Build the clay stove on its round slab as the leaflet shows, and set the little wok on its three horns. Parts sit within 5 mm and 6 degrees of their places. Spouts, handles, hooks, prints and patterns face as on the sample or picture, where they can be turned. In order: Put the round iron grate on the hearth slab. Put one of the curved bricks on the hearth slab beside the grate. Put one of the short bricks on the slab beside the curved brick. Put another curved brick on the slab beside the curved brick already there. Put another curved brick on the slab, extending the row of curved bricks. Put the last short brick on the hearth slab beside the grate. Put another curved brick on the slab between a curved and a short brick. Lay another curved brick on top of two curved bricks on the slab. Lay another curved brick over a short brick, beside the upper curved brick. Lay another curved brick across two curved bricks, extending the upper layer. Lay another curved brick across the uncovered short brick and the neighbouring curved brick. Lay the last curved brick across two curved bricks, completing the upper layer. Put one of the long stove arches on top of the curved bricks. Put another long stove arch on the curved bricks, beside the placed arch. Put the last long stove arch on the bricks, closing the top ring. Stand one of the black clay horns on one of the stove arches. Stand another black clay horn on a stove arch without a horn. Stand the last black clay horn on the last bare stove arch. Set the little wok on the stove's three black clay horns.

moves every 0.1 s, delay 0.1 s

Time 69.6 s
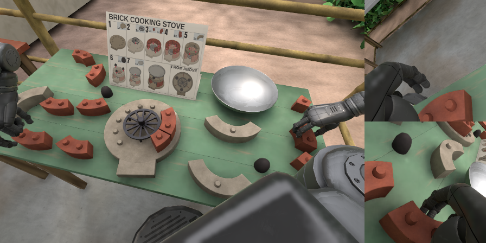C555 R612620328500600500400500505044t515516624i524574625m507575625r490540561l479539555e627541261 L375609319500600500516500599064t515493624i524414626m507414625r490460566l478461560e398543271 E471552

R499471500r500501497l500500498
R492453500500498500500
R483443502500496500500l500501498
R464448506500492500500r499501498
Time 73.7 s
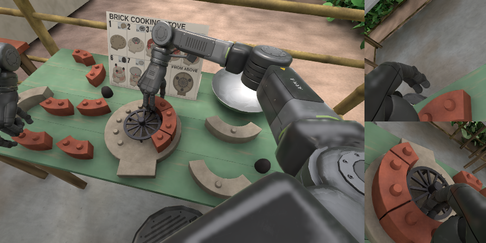C555 R478612353501600500451500413044t515516624i523574626m506574625r490543556l478541551e553562340 L375609318500600500516500599064t515493624i524414626m507414625r490460566l478461560e398543271 E471552

Rt500518497i500491499m500491498 L501506498
Rt500501500i500499500m500499500 L501513497t500497500i499502500m500503500
Rt500499500i500501500m500501500 L501520497t500495500i499504500m500505500
R500499499t500499500i500502500m500502500 L500520497i500504500m500505500
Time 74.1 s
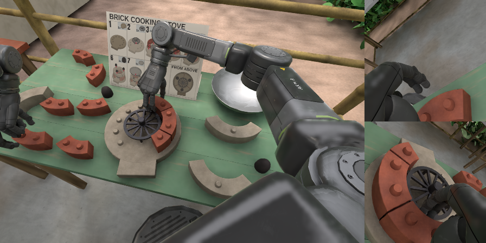C555 R478612354501600500451500413046t515514625i523575626m507575626r490543556l478541551e553562340 L375612318500600500516500599063t515492624i524414626m507415625r490460566l478461560e398544271 E471552

R500498499t500499500i500502500m500502500 L500518498t500496500i500504500m500505500
R500495498t500498500i500503500m500503500 L500512499t500496500i500505500m500505500
R500484498t500494500i500508500m500508500r500498504l500499503 L501507499t500496500i500505500m500505500
R504471499500501500500t500494500i500509500m500509500e504485502 Lt500496500i500505500m500505500
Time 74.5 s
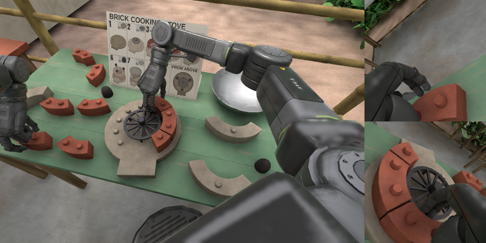C555 R478611353501600500451500413051t515512625i523577626m507578626r490543556l478541551e553561340 L375619318500600500516500599052t515487624i524420626m507421625r490460566l478461560e399549271 E471552

R520464501500507500500r500498507l501498506 Lt500496500i500505500m500505500
R541465502500514500500t500499500r500500504l501499504 Lt500501500i500506500m500502500
R559477504500520500500r500500504l500500502 Li500506500m500500499
R569488505500524500500r500500502l500500502 Lt500493499i500503499m500504499
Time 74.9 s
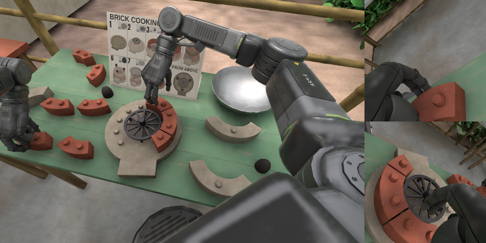C555 R485600354501600500444500417065t515506625i523586626m507586626r490541562l479539556e562556339 L375620318500600500516500599045t515485625i524425626m507425626r490460566l478461560e400549272 E471552

R572498505500525500500r500500502e573493470 Lt501478496i499507498m499510497r500499498l501499498
R573500505500525500500r500500502l501499502e569491464 Lt503467492i498512497m499514496r500500497
R571501505500525500500e563489459 L499498498t503466491i498515497m499515495l501500497
R571502505500525500500r500499501l500500501 L499495498t503466491i498517496m500517495r500500497l500500497
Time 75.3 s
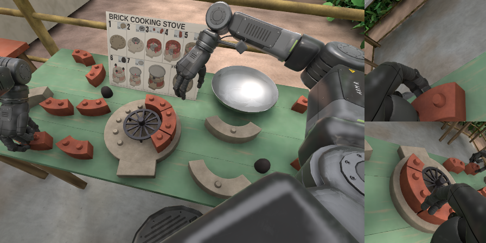C555 R511597356500600500421500439065t515507625i523586626m507586626r490541565l478539558e590553328 L375620318500600500516500599042t515483624i524427625m506427625r490459564l479460558e399549271 E471552

R571503504500525500500 L499485498r500500497
R572503504500525500500 L501471499r500500497l500500498
R573503505500525500500 L504453501500504499500i499517496r500500497l501499498
R572502505500525500500 L511443504500510499500e498462496
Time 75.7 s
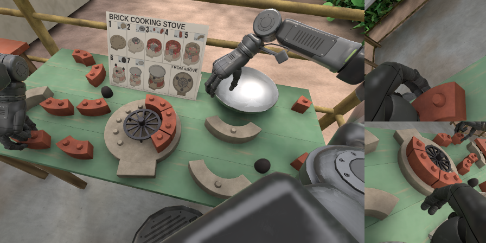C555 R539599359500600500405500469065t515507625i523586626m507586626r490540566l478539559e610548311 L375615318500600500516500599041t515483625i523427625m506427625r491460560l479460555e398546271 E471552

R571503505500525500500 L523448509500520500500m499517494r499499498l500499498e502460496
R572503505500525500500 L533461513500529500500e507464500
R571504504500525499500 L539476516500534500500e510473502
R571503505500525499500 L539482518500536500500r500499498l500499498e512477503
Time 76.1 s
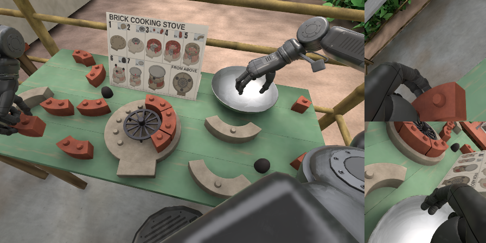C555 R567601361499600500400499502065t515507625i523586626m507586626r490540566l478539559e620542294 L383597322500600500538500592041t515483625i524427625m506427625r490459558l479459553e397532270 E471552

R571503505501525499500 L539487518500536500500e512480503
R572503505501525500500e507496478 L539489517500536500500
R572502504501525500500 L540489517501535499500t502466490r500498499
R571503504500525500500 L540490517501536499500
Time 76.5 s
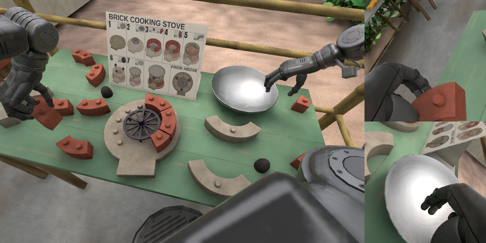C555 R594602364500600500406500535065t515507625i523586626m507586626r490540566l478539559e624538283 L398592329500600500577500564041t515483625i524427625m506427625r490458556l478458551e402525271 E471552

R564506504500522499500 L540490517501535500500
R554510504500519499500 L539492517500536500500
R538514503500514499500 L539493517500536500500e513489504
R523515501500509499500 L538494517500535500500e512490503
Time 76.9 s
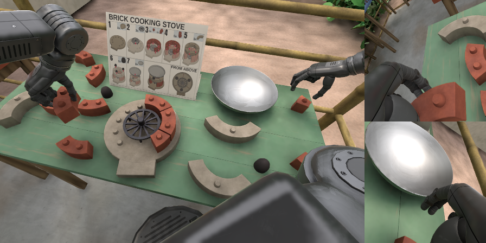C555 R620605366499600500421500562065t515507625i523586626m507586626r490540566l478539559e624538281 L413589336500600500598500522041t515483625i524427625m506427625r490457555l478458551e406520272 E471552

R510510500 L539496517501535500500e512492504
L539497517501535499500e510495504
L539498517501536499500e509498505
L539499517500536499500e508499504
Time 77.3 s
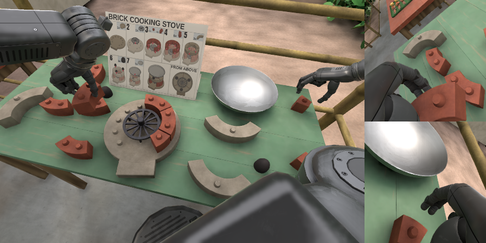C555 R626610366500600500426500568065t515507625i523586626m507586626r490540566l478539559e624539282 L428588343500600500597500475041t515483625i524427625m506427625r490457555l478458551e409517273 E471552

L539501517500535500500e508502505
L538503517501534500500e508504506
L535506515501532500500e506507506
L530510513501528499500e504510506
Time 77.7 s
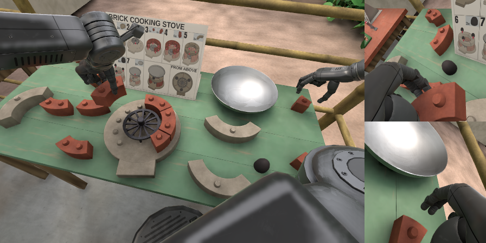C555 R626610366500600500426500568065t515507625i523586626m507586626r490540566l478539559e624539282 L444589350500600500575500434041t515483625i524427625m506427625r490457555l478458551e412517275 E471552

L521514509500520499500e504511506
L513516506500512499500
L506512502500506500500
hold
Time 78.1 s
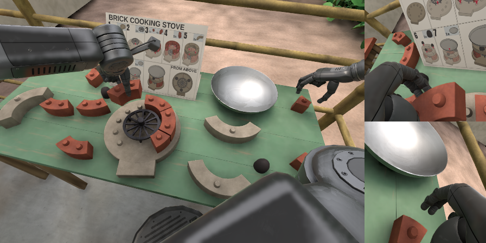C555 R626610366500600500426500568065t515507625i523586626m507586626r490540566l478539559e624539282 L453594354500600500552500414041t515483625i524427625m506427625r490457555l478458551e413521277 E471552

hold
hold
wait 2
L499497499
hold
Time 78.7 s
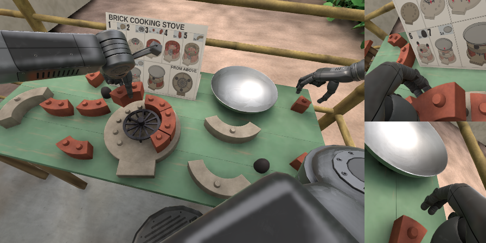C555 R626610366500600500426500568065t515507625i523586626m507586626r490540566l478539559e624539282 L454596354500600500550500413041t515483625i524427625m506427625r490457555l478458551e413522277 E471552

hold
hold
L497507501
L496517502499501501500
L497527501
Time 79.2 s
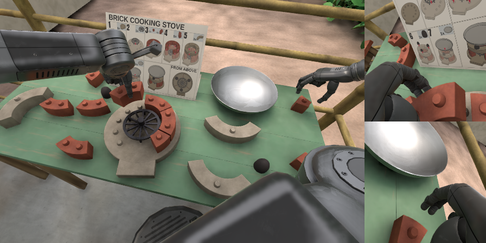C555 R626610366500600500426500568065t515507625i523586626m507586626r490540566l478539559e624539282 L453596355500600500550500414041t515483625i524427625m506427625r490457555l478458551e413523277 E471552

L500528500
L501526499
L501521498e500523505
L501515498
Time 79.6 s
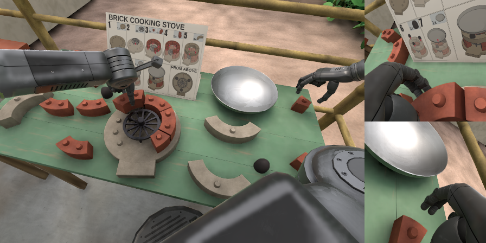C555 R626610366500600500426500568065t515507625i523586626m507586626r490540566l478539559e624539282 L453606355499600499549499413041t515483625i524427625m506427625r490457555l478458551e414529279 E471552

L500510499
L499505499
hold
hold
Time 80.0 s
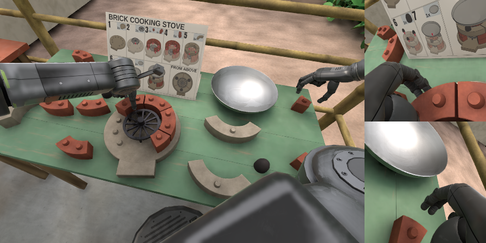C555 R626610366500600500426500568065t515507625i523586626m507586626r490540566l478539559e624539282 L453612355499600499549500413041t515483625i524427625m506427625r490457555l478458551e414535280 E471552

hold
R498506500 Lt502474494i498513497m500513496
R498513500500501500500t500502500i500499500m500497500 Lt501491499i499504499m500505499
R498519500t500504500i500497500m500495500 L499499500t500501500i500499500m500499500
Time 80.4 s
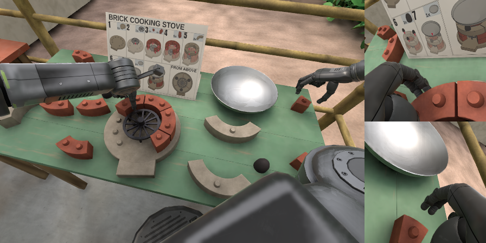C555 R625611367500600500426500568065t515507625i523586626m507586626r490540566l478539559e624539282 L453612355499600499549500413041t515483625i524427625m506427625r490457555l478458551e413535280 E471552

R499519500m500495500 Lt500501500
R499517500t500504500i500497500m500495500 L499498500t500501500i500498500m500498500
R499512500t500504500i500496500m500495500 L499495499t500501500i500498500m500498500
R499506499t500504500i500496500m500495500 L499485499t500504500i500494500m500494500r500501501l500501501
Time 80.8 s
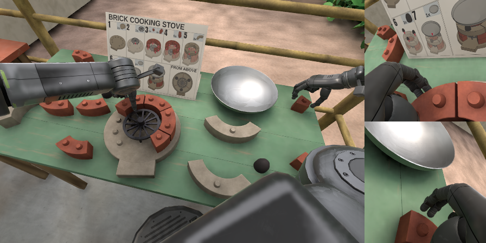C555 R625618367500600500427500568057t515511625i523583626m507581626r490540566l478539559e623541284 L453612355499600499549499413046t515486625i524425625m506425625r490457555l478458551e413535280 E471552

R499501499t500504500i500496500m500494500 L497474498t500509499i500490500m500490500r500501502
Rt500504500i500495500m500494500 L484466490t500507500i500491500m500491500r500501505l501502505
Rt500499500i500495500m500499500 L468466481t500504500i500494500m500494500r500501504l500501504e470475478
Ri500494500 L451475472r500502506l501502504e459476468
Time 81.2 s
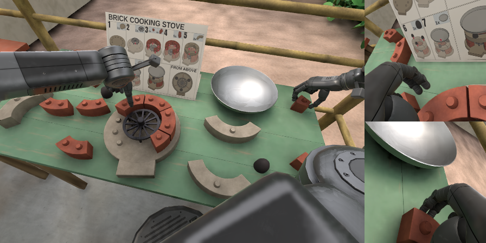C555 R625620367500600500427500568047t515514625i523577626m507575626r490540566l478539559e623542285 L450602353499600499549500413063t515493624i524415626m506415625r490458559l478460554e411530278 E471552

Ri500494500 L444487467t500499500r500501505l501502503e455483463
Rt500502499i500498499m500498499 L440495464r500501505l501501503e453490458
Rt501515498i500494498m500493498r500500499l501500499 L440496464r500500502e455495455
Rt502528495i499489497m499487496r500500497l501500497 L440496465r500500501e458498452
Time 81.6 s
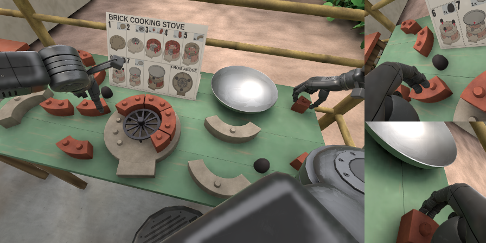C555 R626620367500600500427500568047t515512624i523573626m507574625r490540566l478539559e623541285 L429597340499600499549500413064t515493624i524414626m506414625r490460565l479462558e394523264 E471552

Rt503535492i498484497m499484495 L444496466l500499501e463500452
Ri498484496r500500497l501500497 L462499477e478499468
R499497499t503534491i498482496m500483495r500500497l501501498 L484498490500500499500
Rl501501498
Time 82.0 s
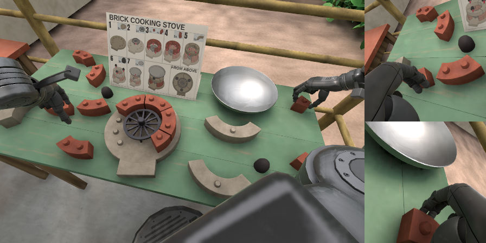C555 R626620367500600500427500568043t515515624i523573625m506573625r490540563l479539556e623542286 L412596330500600500549500413064t515493624i524414626m506414625r490460566l479461559e380523247 E471552

Rt502534491r500500497l500500498
hold
Rm499483494r500501497l500500498
hold
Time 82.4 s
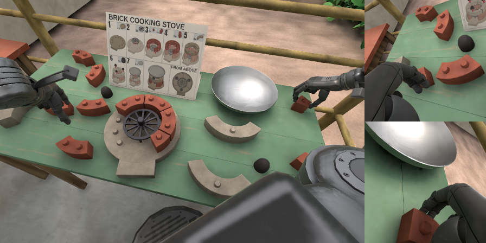C555 R626620367500600500427500568043t515515625i523573626m507573625r490540559l479539554e623542285 L412596330500600499549499413064t515493624i524414626m506414625r490460566l479461559e379523246 E471552

R498497499 L498500499
Rr499501498l500501499
hold
hold
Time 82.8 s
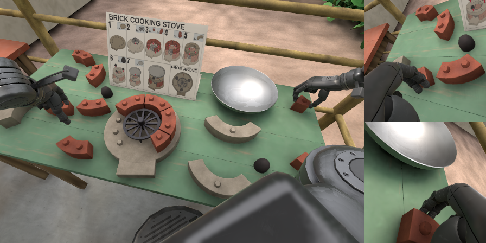C555 R625619367500600500427500568043t515515625i523573626m506573625r490541557l479540552e623542285 L411596330500600499549499413064t515493624i524414626m506414625r490460566l479461559e379523246 E471552

R499485499r500502499l500501499 L477499486
R498471499 L455498473
R493452497500499500500 L438497463e474504443
R484443494500496500500 L438496463e479504443
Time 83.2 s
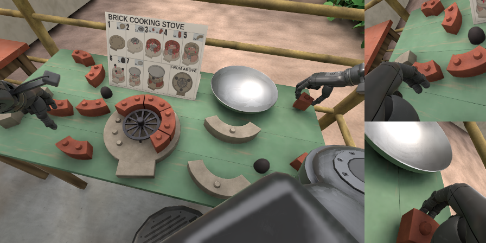C555 R625613366500600500427500568043t515515625i523573626m506573625r490543556l478542551e623540283 L401596323500600499550499413064t515493624i524414626m506414625r490460566l479461559e375524239 E471552

R467450490500492500500 L439496464e484505445
R450465486500487500500 L441496465e487509445
R437482483500484501500 L442497466e491510448
R432489482500483501500 L441497466500500500500e493518450
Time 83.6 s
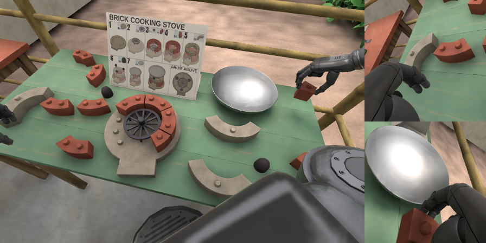C555 R615598364500600500421500561043t515515625i523573626m506573625r490543556l478542551e625535277 L381595312500600500549499413064t515493624i524414626m506414625r490460566l479461559e369526218 E471552

R431493481500484500500 L446497469e496519458
R430494482500483500500 L453498472
R431494482500483500500 L464498479
R431495482500483501500 L474499485
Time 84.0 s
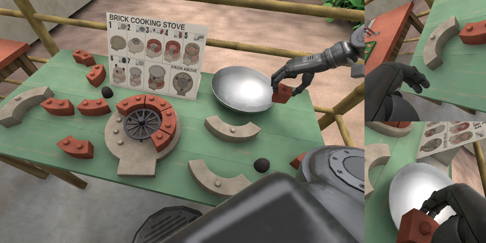C555 R586594356501600500408500539043t515515625i523573626m506573625r490543556l478542551e626534275 L359594299501600500549499413064t515493624i524414626m506414625r490460566l479461559e367533201 E471552

R432494482500483501500 L485499493
R432494481500483501500
R432494481499483500500
R432495482499484500500 L500500500
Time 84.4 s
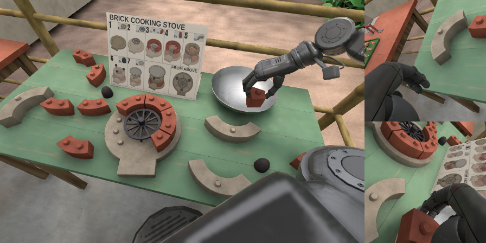C555 R559592348500600501402500517043t515515625i523573626m506573625r490543556l478542551e624535281 L354594296500600500549500413064t515493624i524414626m506414625r490460566l479461559e367535196 E471552

R432495482500484500500
R431494481500483501500
R432494481500483501500
R431494481500483501500
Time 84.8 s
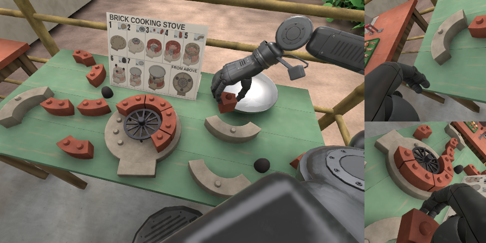C555 R533591341500600500400500495043t515515625i523573626m506573625r490543556l478542551e619541296 L354594295500600499549499413064t515493624i524414626m506414625r490460566l479461559e367535196 E471552

R432495482500483500500
R432495482500483500500e452524555
R433497482500484500500
R432498481500483501500
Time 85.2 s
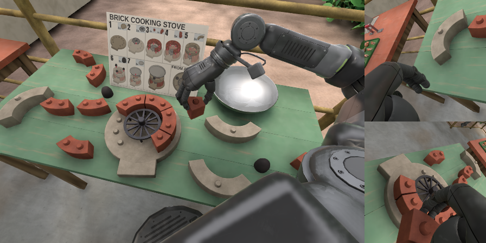C555 R507589334500600500404500473043t515515625i523573626m506573625r490543556l478542551e604552317 L354594295500600499549499413064t515493624i524414626m506414625r490460566l479461559e368534196 E471552

R431499480500483501500
R432500480500483501500
R433500480500484500500e426508529
R433501480500483501500e424505522
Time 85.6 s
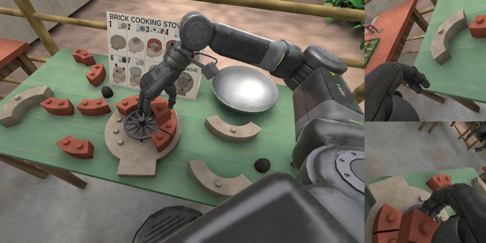C555 R481589327500600500412500452043t515515625i523573626m506573625r490543556l478542551e579558334 L354594295500600499549499413064t515493624i524414626m506414625r490460566l479461559e368535196 E471552

R434505481501484501500
R438512482501484501500
R451523485500487501500
R466532489500491501500
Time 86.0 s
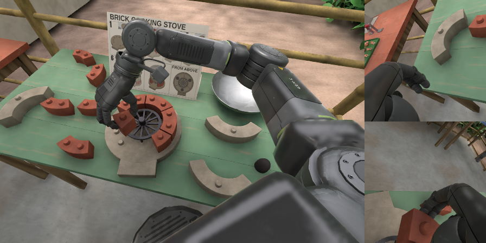C555 R459592320501600500423501436043t515515625i523573626m506573625r490543556l478542551e550561341 L354594295500600499549499413064t515493624i524414626m506414625r490460566l479461559e368535196 E471552

R483534494
R493527497500498501500
R499515500
R501506499
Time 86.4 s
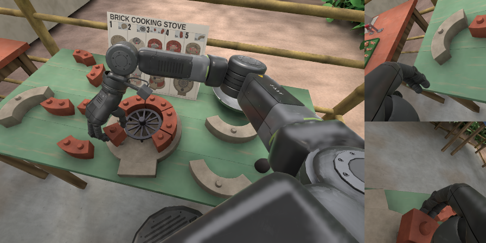C555 R449605317500600500429500430043t515515625i523573626m506573625r490543556l478542551e540567339 L354594295500600499549499413064t515493624i524414626m506414625r490460566l479461559e368535196 E471552

hold
hold
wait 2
R502498500 L502498500
R503499501 L503498500
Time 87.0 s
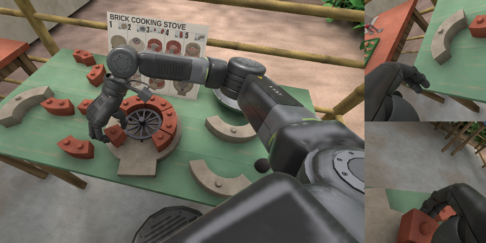C555 R449606317500600500429500430043t515515625i523573626m506573625r490543556l478542551e540569339 L354594295500600499549499413064t515493624i524414626m506414625r490460566l479461559e368535196 E471552

R504499501 L504497500
hold
hold
L502499500
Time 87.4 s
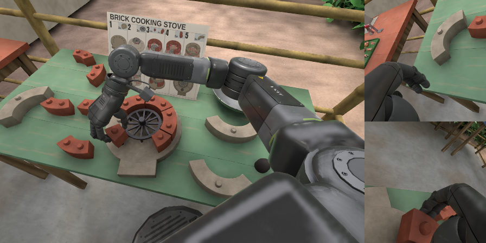C555 R450606318500600500429500430043t515515625i523573626m506573625r490543556l478542551e541569339 L355594296500600500549499413064t515493624i524414626m506414625r490460566l479461559e368534196 E471552

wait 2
R502503498501500499500
R502508497e499500500
R502511496e500502499
R502511498e500503499
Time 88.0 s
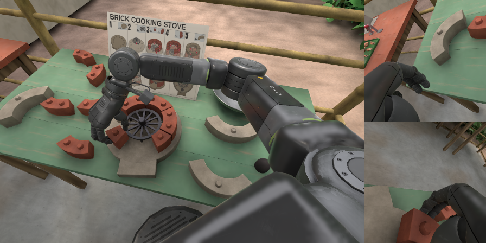C555 R450608317501600501429501430043t515515625i523573626m506573625r490543556l478542551e541569338 L355594296500600499549499413064t515493624i524414626m506414625r490460566l479461559e368534196 E471552

R502509499
R502508500
R501503500
hold
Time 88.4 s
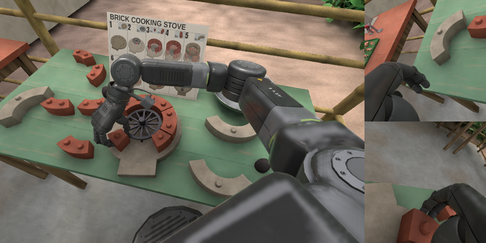C555 R450612317501600501429501430043t515515625i523573626m506573625r490543556l478542551e541570338 L355594296500600499549499413064t515493624i524414626m506414625r490460566l479461559e368534196 E471552

hold
Rt501529493i499485497m500485495 L510500509500502500500
Rt500513498i500494499m500494498 L520502519500503500500
Rt500499500i500501500m500501500 L534503533500506500500
R502499500 L542505541500507500500e501489543
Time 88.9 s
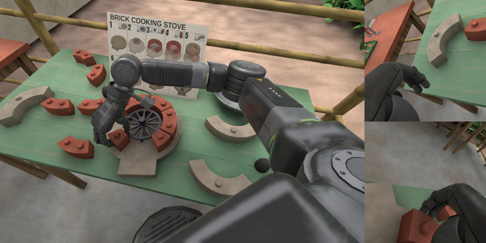C555 R450612317501600501429501430043t515515625i524573626m506573625r490543556l478542551e541571338 L357594298501600500548499412064t515493624i524414626m506414625r490460566l479461559e368534200 E471552

R502498500t500499500i499502500m500502500 L549506547501509500500e504488552
R501495500t500499500i500502500m500502500 L550507548501509501500
R501485499t500497500i500505500m500505500 L551507549501509501500
R503473500500501500500t500493500i500510500m500510500r500499502l500499501 L551506549500508500500
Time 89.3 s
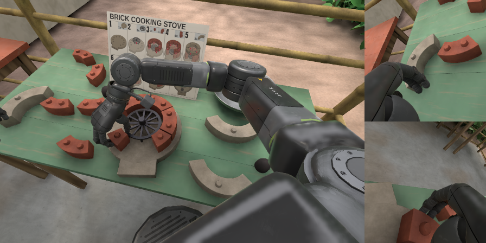C555 R450611317501600501429501430049t515512625i523575626m506575625r490543556l478542551e541570338 L375597316500600500538500407064t515493624i524414626m506414625r490460566l479461559e369530218 E471552

R516465508500504500500i500510500m500510500r500498506l500498505 L551507549500509500500e518499557
R532466519500509500500t500497500r500498504l500499504 L551506549501509500500e522500556
R548474529500513500500r500499506l501499506 L551507548501509500500e525503553
R556485533499515500500t500501500r500499505 L550508547501508500500e528508552
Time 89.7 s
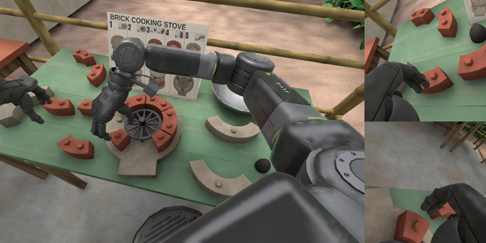C555 R455601320501600501425501433065t515506625i523586626m506586625r490541560l478540555e547565340 L394600335500600500527500404064t515493624i524414626m506414625r490460566l479461559e376530240 E471552

R560491535499517500500l501499504 L545510543501508500500e529511548
R560494535500517500500r500500502l500500502 L538512537501507500500
R559494535500517500500r500500501 L526515525
R558495535500517500500e556488478 L515516515501502500500
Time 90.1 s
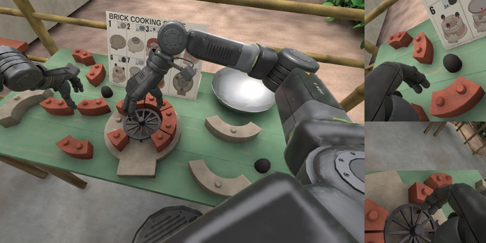C555 R474596331501600500414500448065t515507625i523586626m506586625r490540565l479539559e570561336 L409603350500600500517500402064t515493624i524414626m506414625r490460566l479461559e386533257 E471552

R558495534500517500500e551486476 L506511506501501500500
R557494534500516499500e546486475
R551495530500514499500e535489478
R545495527500513499500
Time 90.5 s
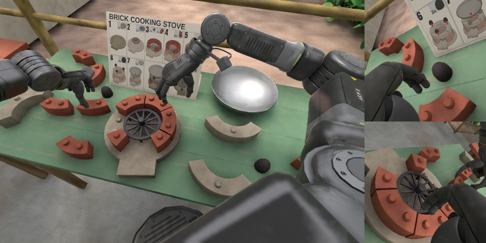C555 R496595345500600500405500469065t515507625i523586626m506586625r490540566l478539560e591557327 L415609356500600500514500401064t515493624i524414626m506414625r490460566l479461559e389536262 E471552

R534496521500510500500 L499499498500500500500
R524497514500507500500
R513498507
R505498502501502499500
